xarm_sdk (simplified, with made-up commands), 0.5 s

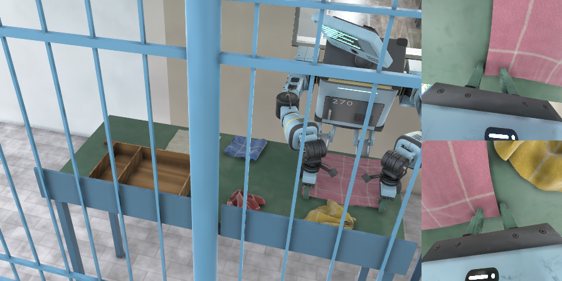R 677 -135 14, -3 0 -100, 100 3 -3, 36. L 666 143 13, -4 0 -100, -100 -3 4, 36. Base. Camera 2028 -111 1170, -78 -24 -58, -29 96 0
right.set_servo_cartesian([677.1, -134.8, 13.8, -178.2, 0.1, 91.6])
right.set_gripper_position(278)
left.set_servo_cartesian([665.6, 143.1, 13.1, 178.0, 0.1, -88.6])
left.set_gripper_position(278)
base.move(0.0, 0.0, 0.0)

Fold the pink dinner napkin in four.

right.set_servo_cartesian([675.8, -134.0, 9.8, -178.4, 0.1, 91.5])
right.set_gripper_position(248)
left.set_servo_cartesian([664.8, 142.9, 9.9, 178.2, 0.1, -88.5])
left.set_gripper_position(246)
base.move(0.0, -0.1, 0.0)
